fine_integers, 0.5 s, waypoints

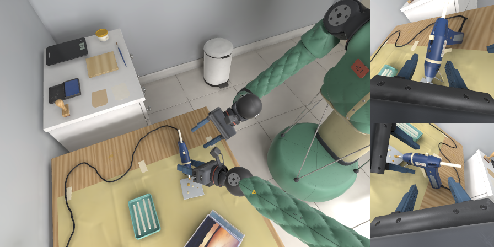R 789 -61 84, 89 0 -46, 32 -72 62, 67. L 873 10 48, 58 -70 -42, -76 -27 -60, 60. Camera 946 323 792, -15 -54 -83, -93 35 -6
78889,-6051,8411,22181,8967,13559,6700,87266,966,4844,17978,-18403,16445,6001

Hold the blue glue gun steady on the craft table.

78873,-6065,8358,22182,8967,13560,6700,87261,918,4858,18050,-18425,16478,3266
